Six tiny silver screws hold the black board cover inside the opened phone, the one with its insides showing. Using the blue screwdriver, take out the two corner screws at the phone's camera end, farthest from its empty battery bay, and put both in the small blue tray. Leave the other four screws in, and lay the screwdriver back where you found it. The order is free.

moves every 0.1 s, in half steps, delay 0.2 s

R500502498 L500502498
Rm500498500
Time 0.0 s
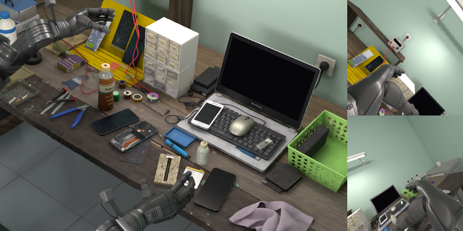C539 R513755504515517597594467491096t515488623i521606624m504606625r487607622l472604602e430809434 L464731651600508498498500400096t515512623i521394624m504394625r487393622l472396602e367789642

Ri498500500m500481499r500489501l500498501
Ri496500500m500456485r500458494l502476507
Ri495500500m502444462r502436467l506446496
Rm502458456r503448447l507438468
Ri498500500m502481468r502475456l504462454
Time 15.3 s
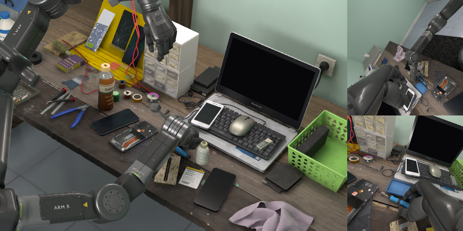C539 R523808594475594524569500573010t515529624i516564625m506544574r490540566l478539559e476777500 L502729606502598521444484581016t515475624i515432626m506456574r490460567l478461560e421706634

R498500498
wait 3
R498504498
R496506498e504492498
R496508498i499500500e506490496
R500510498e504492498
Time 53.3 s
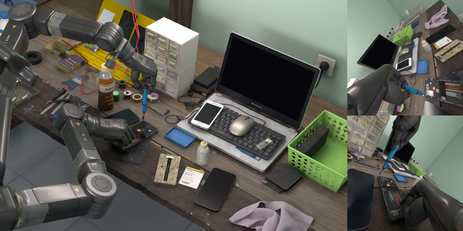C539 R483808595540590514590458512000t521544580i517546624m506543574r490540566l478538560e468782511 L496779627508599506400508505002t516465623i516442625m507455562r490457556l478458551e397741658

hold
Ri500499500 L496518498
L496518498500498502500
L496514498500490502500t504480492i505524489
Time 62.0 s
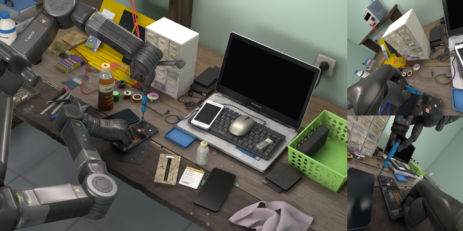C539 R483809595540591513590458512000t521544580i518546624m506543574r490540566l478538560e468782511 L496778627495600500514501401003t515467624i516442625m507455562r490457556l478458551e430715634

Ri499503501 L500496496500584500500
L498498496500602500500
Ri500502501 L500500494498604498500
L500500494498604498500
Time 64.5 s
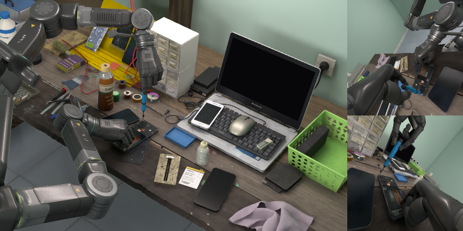C539 R483809595540591513590458512000t521544580i518548624m506543574r490540566l478538560e468782511 L495777626504600500476501597003t515467624i516442625m507455562r490457556l478458551e414734652

L500506496
L498506498
L498508498
hold
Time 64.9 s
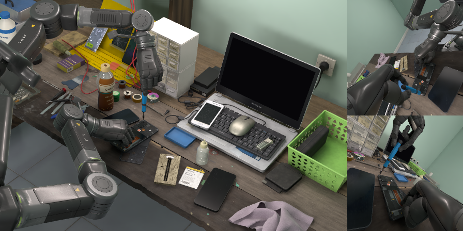C539 R483809595540591513590458512000t521544580i518548624m506543574r490540566l478538560e468782511 L495778626504600500476501597003t515467624i516442625m507455562r490457556l478458551e415735652

hold
Ri499500500
hold
L498504498500498500500
L498504498500470500500
L500506500502428500500e445510521
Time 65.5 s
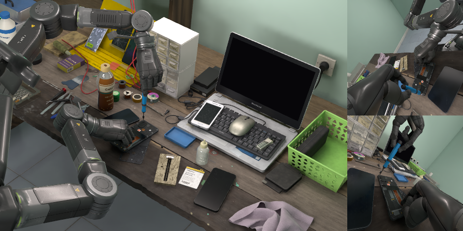C539 R483809595540591513590458512000t521544580i517548625m506543574r490540566l478538560e468782511 L495779626504600500476501597003t515466624i516442625m507455562r490457556l478458551e415735652

L500506502502406500500
L500504500500406500500
L502504500500408500500
L502504500500410498500
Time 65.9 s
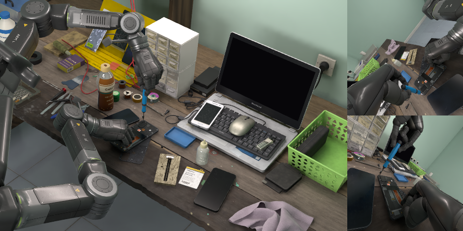C539 R483809595540591513590458512000t521544580i517548625m506543574r490540566l478538560e469782511 L496779626504600503438500579003t515466624i516442625m507455562r490457556l478458551e405736655

L500504500500412498500
L498506500500412500500
L498506500500412500500
L498506500502408500500
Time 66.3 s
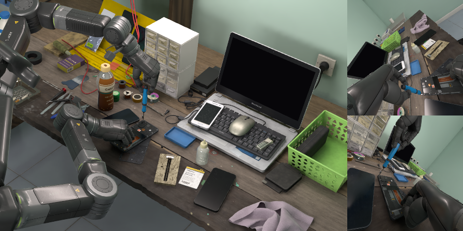C539 R483809595540591513590458512000t521544580i517548625m506543574r490540566l478538560e469782511 L496779627502600504403500524003t515466624i516442625m507455562r490457556l478458551e398733656

L498506502502402500500e549448470
L498504502502396500500
L496504502500394500500
L496506502502394500500
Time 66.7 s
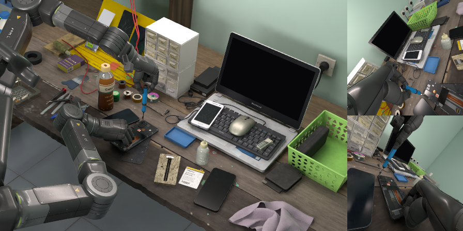C539 R483809595540591513590458512000t521544580i517548625m506543574r490540566l478538560e468782511 L496779627499600504409501458003t515466624i516442625m507455562r490457556l478458551e404723652

L496506502502394502500
L494504500502392502500
L494504498500394500500
Ri500499500 L494500498502420500500e554502461
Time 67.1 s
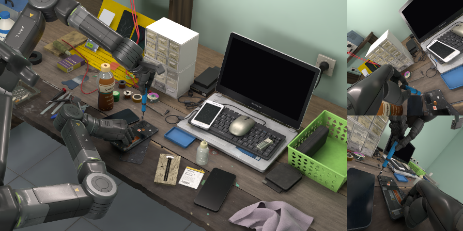C539 R483809595540591513590458512000t521544580i517548625m506543574r490540566l478538560e468782511 L496779628497600502463501407003t515466624i516442625m507455562r490457556l478458551e420712640

L496494498502462502500
L498494498500518502500
L500494496500566500500
L500498496500594500500
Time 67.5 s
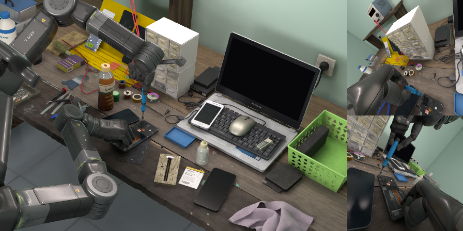C539 R483809595540591513590458512000t521544580i517547624m506543574r490540566l478538560e468782511 L495778628496600500517501401003t515466624i516442625m507455562r490457556l478458551e430711632

L500500496500602500500
Ri500501500 L502500496500604500500
L502500494500606498500
L502500494500604498500e425564560
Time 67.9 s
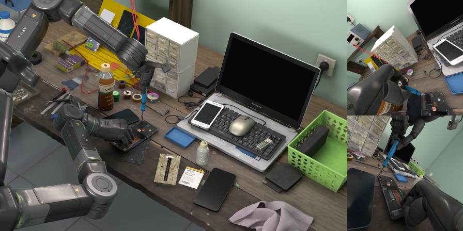C539 R483809595540591513590458512000t521544580i517547624m506543574r490540566l478538560e468782511 L495777628496600503459501409003t515466624i516442625m507455562r490457556l478458551e419713640

Ri500499500 L500500494498604500500
Ri500498499 L500502494498600500500
Ri500499500 L500500494498594498500
Ri500501500 L498500496500588498500
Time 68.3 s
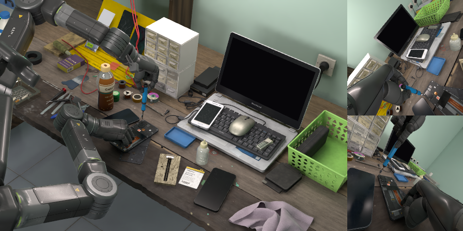C539 R483809595540591513590458512000t521544580i517548624m506543574r490540566l478538560e468782511 L496777627498600505407500464003t515466624i516442625m507455562r490457556l478458551e403724652

Ri500501500 L498500496500586498500
L498500496498586500500e510532508
L498500496498588500500e530530503
L496502498498592500500
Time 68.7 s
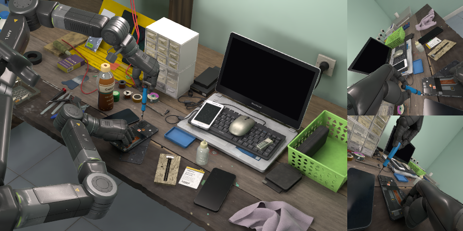C539 R483809595540591513590458512000t521544580i518546624m506543574r490540566l478538560e468782511 L496777626502600505404500529003t515466624i516442625m507455562r490457556l478458551e398732656

L496500496500596500500
L494500496500602500500
L496500494500580498500t503486495
L498500496498538498500
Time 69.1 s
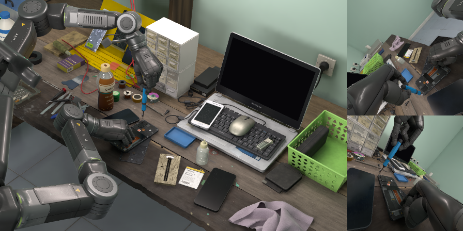C539 R483809595540591513590458512000t521544580i518545624m506543574r490540566l478538560e469782511 L496777626503600502443500582003t515466624i516442625m507455562r490457556l478458551e407735655

hold
hold
L498502498502500502500
Ri500502501
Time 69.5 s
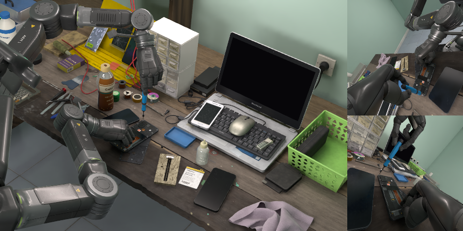C539 R483809595540591513590458512000t521544580i518545623m506543574r490540566l478538560e469782511 L495777626505600500476502597003t516466624i516442625m507455562r490457556l478458551e414735653

hold
L500502496
Ri499502501 L500504494
L500504494
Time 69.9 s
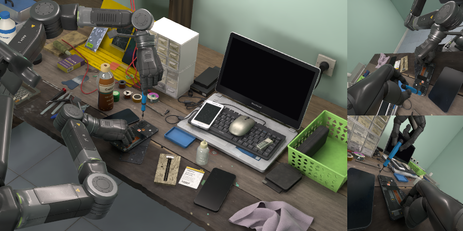C539 R483809595540591513590458512000t521544580i518546624m506543574r490540566l478538560e468782511 L495777626504600500476501597003t517466623i516442625m507455562r490457556l478458551e415735652

L500506496
L498506498
L498506498
L498506498
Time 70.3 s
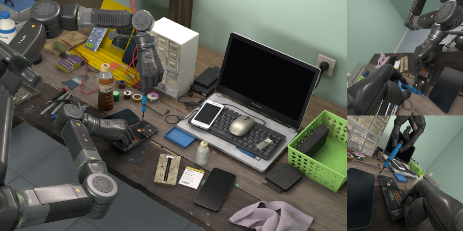C539 R483809595540591513590458512000t521544580i517547624m506543574r490540566l478538560e468782511 L496778625504600500476501597003t517466623i516442625m507455562r490457556l478458551e415735652

Lt501487496i502513496
hold
hold
Ri500502501 L498498498
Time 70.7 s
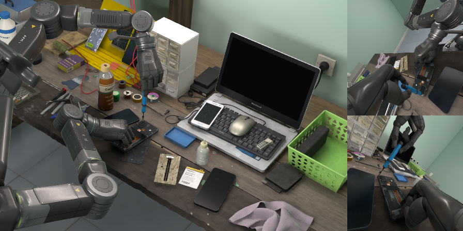C539 R483809595540591513590458512000t521544580i517547624m506543574r490540566l478538560e468782511 L496779625504600500476501597003t517465623i516441625m507455562r490457556l478458551e415735652

L498494498
hold
hold
L498498498
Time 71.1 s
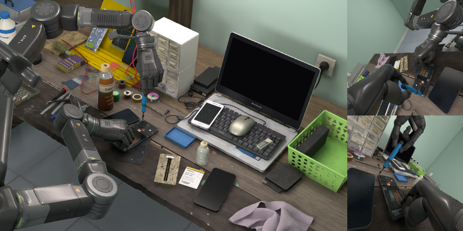C539 R483809595540591513590458512000t521544580i517548625m506543574r490540566l478538560e468782511 L496778625504600500476501597003t516466624i516441626m507455562r490457556l478458551e415735652

Ri500499500
hold
hold
L496500504492500496500
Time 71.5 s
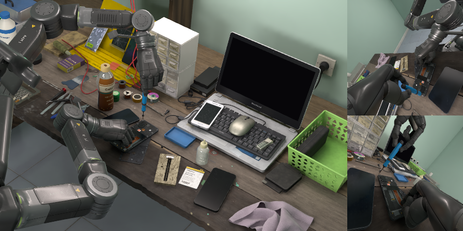C539 R483809595540591513590458512000t521544580i517549625m506543574r490540566l478538560e469782511 L496778625504600500476501597003t516466624i516441626m507455562r490457556l478458551e415735652

L492498510484500495500
L492500510486500495500
hold
L500500496500500500500
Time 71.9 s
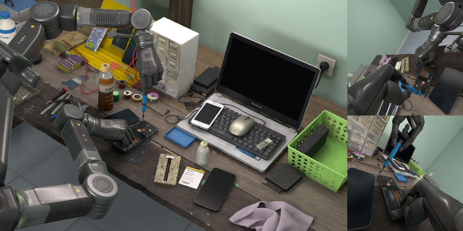C539 R483809595540591513590458512000t521544580i518547624m506543574r490540566l478538560e469782511 L495778626506600495476507597003t516466624i516441626m507455562r490457556l478458551e414736653

L500500496
L498500498
hold
hold
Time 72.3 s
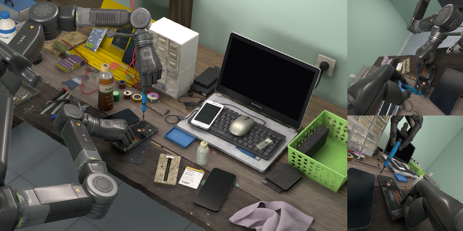C539 R483809595540591513590458512000t521544580i518547624m506543574r490540566l478538560e469782511 L495777627507599492476509597003t516466624i516441626m507455562r490457556l478458551e413737653

L498502496
L498504496t500488496i502514495
L498506498
L498508498
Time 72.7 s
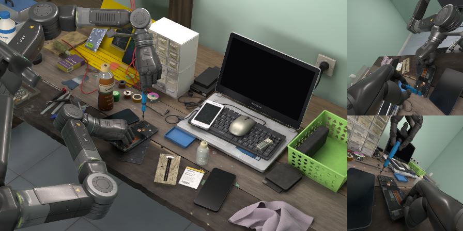C539 R483809595540591513590458512000t521544580i518547624m506543574r490540566l478538560e469782511 L495778627507599492476509597003t516466624i516441626m507455562r490457556l478458551e413737654

hold
hold
hold
Ri499502501 L500504498500456500500
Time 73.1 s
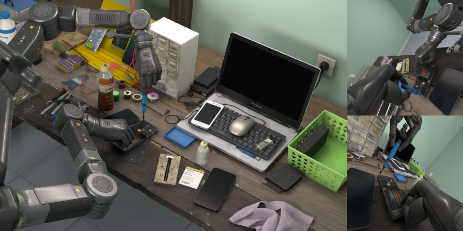C539 R483809595540591513590458512000t521544580i518547624m506543574r490540566l478538560e469782511 L495778627507599492476509597003t515466623i516441626m507455562r490457556l478458551e413737654

L500504498500414500500e423516526
L496502498500404500500
L498502496500410498500
Ri500499500 L500502494500416498500
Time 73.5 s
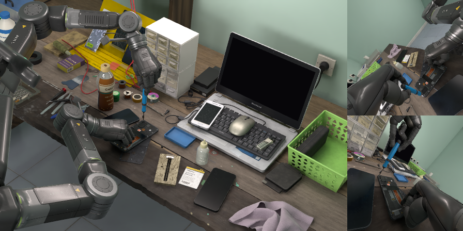C539 R483809595540591513590458512000t521544580i517548625m506543574r490540566l478538560e468782511 L495779627509600496441509580003t515466623i516441626m507455562r490457556l478458551e405739656

L500502494500418500500
L500502496500420500500
Ri500501500 L500504496502420500500
L500504496502420500500
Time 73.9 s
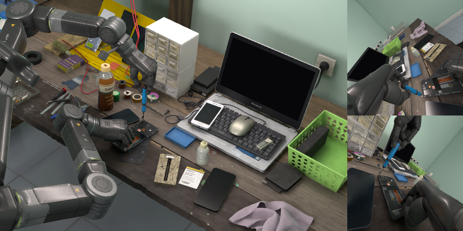C539 R483809595540591513590458512000t521544580i517547624m506543574r490540566l478538560e468782511 L495778627510600501405509531003t515466623i516441626m507455562r490457556l478458551e395739658

L500504498502416500500
L500504500502408500500e555448475
Ri499503501 L500504498502402500500
L500502498502396500500
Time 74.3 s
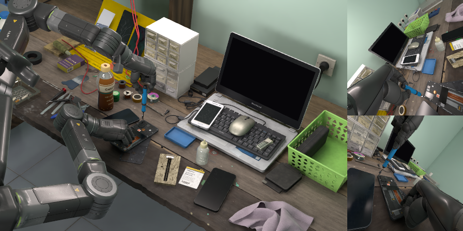C539 R483809595540591513590458512000t521544580i518546624m506543574r490540566l478538560e468782511 L495778627507599507404509472003t515466623i516441626m507455562r490457556l478458551e398732656

Ri499503501 L500502500502394502500
L500504500502392502500
L500504498500392502500e599474429
L500502498500392502500
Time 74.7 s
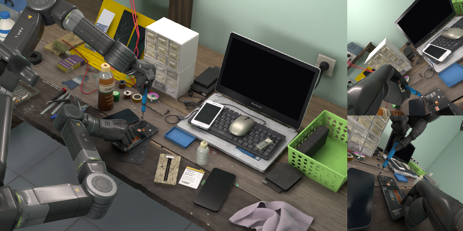C539 R483809595540591513590458512000t521544580i517548625m506543574r490540566l478538560e468782511 L496778627501599510449509414003t515466623i516441626m507455562r490457556l478458551e415719646

L498502498500404502500
L496496498502440502500
L496490496500488502500
L496492496500544502500
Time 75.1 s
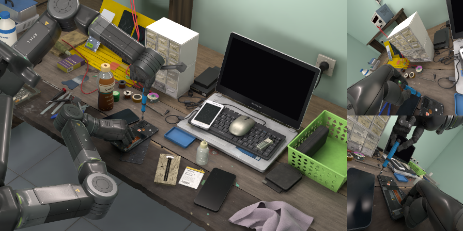C539 R483809595540591513590458512000t521544580i517549625m506543574r490540566l478538560e468782511 L496778627494600508518509402003t515466623i516441626m507455562r490457556l478458551e433715633

Ri500499500 L496496496500584502500e440502549
L496500496500602500500
L498500496500606500500
L498500496500606500500
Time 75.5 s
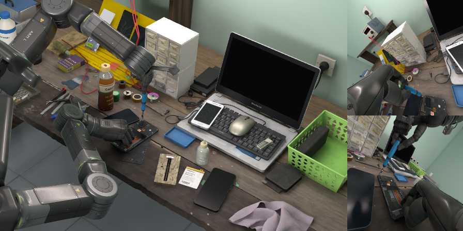C539 R483809595540591513590458512000t521544580i517549625m506543574r490540566l478538560e468782511 L495777627497599510481509402003t515466623i516441626m507455562r490457556l478458551e428715636

L496500496500606500500
L496500496500604500500
L496500498498600498500
L498500498498592498500
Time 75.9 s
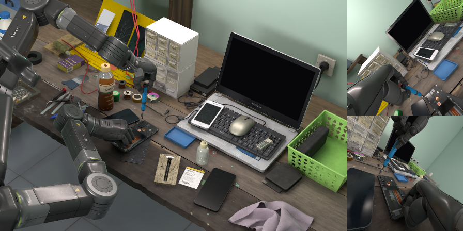C539 R483809595540591513590458512000t521544580i517548625m506543574r490540566l478538560e468782511 L495777627504599510417509445003t515466623i516441626m507455562r490457556l478458551e409722650

L498500500498586498500t503488496
L498500500498580498500
L498500500498578498500
L500500500500580500500
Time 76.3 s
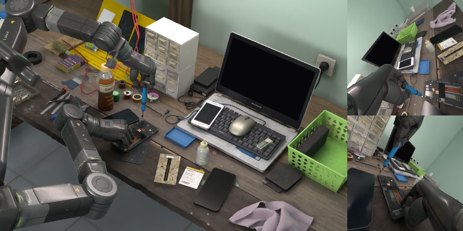C539 R483809595540591513590458512000t521544580i517548625m506543574r490540566l478538560e468782511 L495777626509599505401509508003t515466623i516441626m507455562r490457556l478458551e395734657

L500500500500580500500
L498500500498584500500e540506496
L498500500500588500500
L498500500500596500500
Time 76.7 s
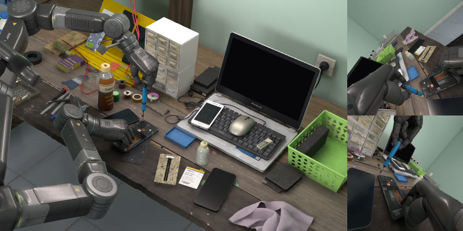C539 R483809595540591513590458512000t521544580i517548625m506543574r490540566l478538560e468782511 L495777627510599499421509561003t516466624i516441626m507455562r490457556l478458551e396737657

L500500498500590498500
L500500496498554498500
L498500496500518500500
Ri500499500
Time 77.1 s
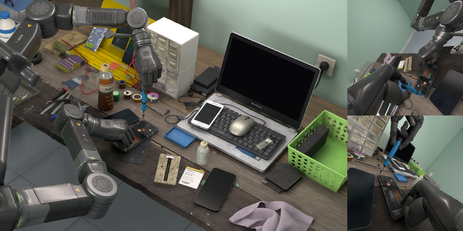C539 R483809595540591513590458512000t521544580i517548625m506543574r490540566l478538560e468782511 L495777627508599492473510596003t516466624i516441626m507455562r490457556l478458551e411736654

hold
Ri500499500 L498502498
Ri500501500
L496504500t501488497i503515495
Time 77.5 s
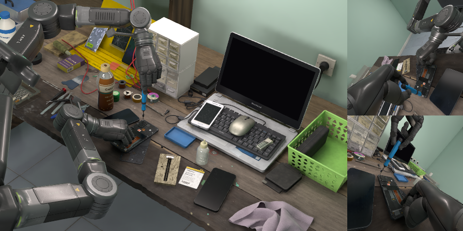C539 R483809595540591513590458512000t521544580i517547624m506543574r490540566l478538560e468782511 L495777627507599492476510597003t516466624i516441626m507455562r490457556l478458551e413736653

L496506498
Ri500499500 L498506498
L498506498
Ri500499500 L498506498
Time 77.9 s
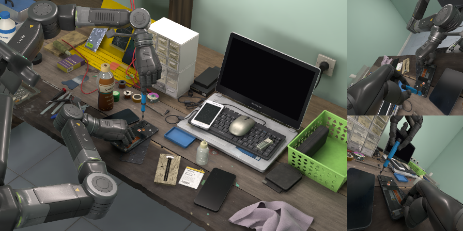C539 R483809595540591513590458512000t521544580i517548624m506543574r490540566l478538560e468782511 L495778627507599492476509597003t516467624i517442626m507455562r490457556l478458551e412736653

Ri500501500 Lt501486495i501513495
Ri500501500
hold
hold
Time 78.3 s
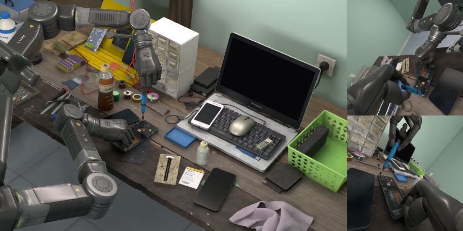C539 R483809595540591513590458512000t521544580i517546624m506543574r490540566l478538560e468782511 L495778627507599492476509597003t515467624i517442626m507455562r490457556l478458551e412736653

Ri500502501 L498496498
L498492498
hold
hold
Ri499501500
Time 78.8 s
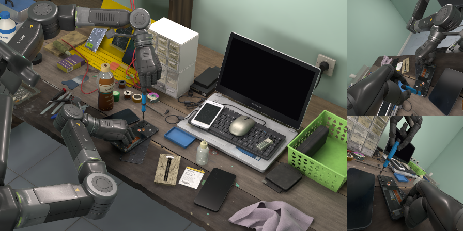C539 R483809595540591513590458512000t521544580i518547624m506543574r490540566l478538560e468782511 L495778627507599492476509597003t515466624i516442626m507455562r490457556l478458551e412736653

Lt503487496
hold
L498500498
Ri500502501 L498500500
hold
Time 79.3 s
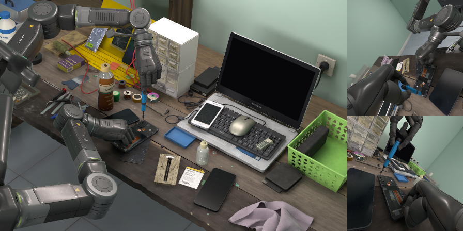C539 R483809595540591513590458512000t521544580i518546624m506543574r490540566l478538560e468782511 L495777627507599492476509597003t516467624i516442626m507455562r490457556l478458551e412736653

L498502498
L498506498
L498508498
hold
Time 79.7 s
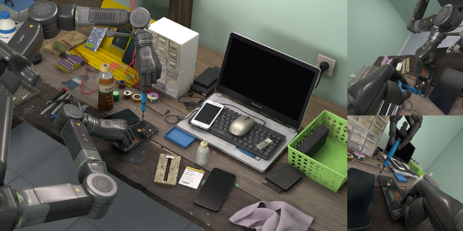C539 R483809595540591513590458512000t521544580i518548624m506543574r490540566l478538560e468782511 L495778627507599492476509597003t516467624i516442626m507455562r490457556l478458551e412736653

hold
L498504498
L498504498500494500500
Ri499500500 L498504498500456500500
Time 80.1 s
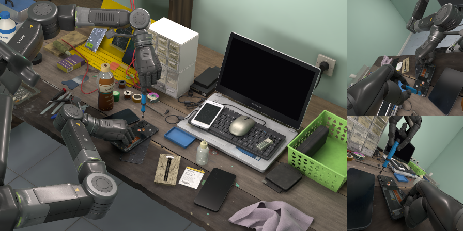C539 R483809595540591513590458512000t521544580i518548625m506543574r490540566l478538560e468782511 L495778627507599492476509597003t516467624i516442626m507455562r490457556l478458551e412736653

L496504496502418502500
L492504496500406500500
L494504494500410498500
L498502494500414498500
